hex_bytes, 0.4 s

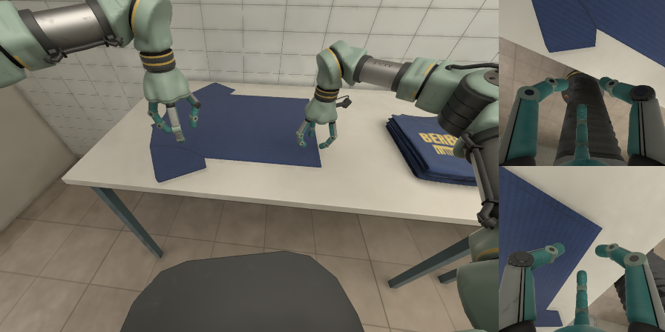R 205 408 508, 0 100 0, -12 0 -99, 52, tips 0 -38 146, 28 16 146, -28 16 146. L -174 296 411, 0 100 0, 67 0 74, 52, tips 0 38 147, 28 -16 146, -28 -16 146. Base. Head -6 46. Camera 502, 0 72 69, 100 0 0

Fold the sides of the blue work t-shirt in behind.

8098088798008008009BD8008187FD800800800800800800A0576FA467FD7EB54C9AF8007F17FD800800800800800800800800800800800
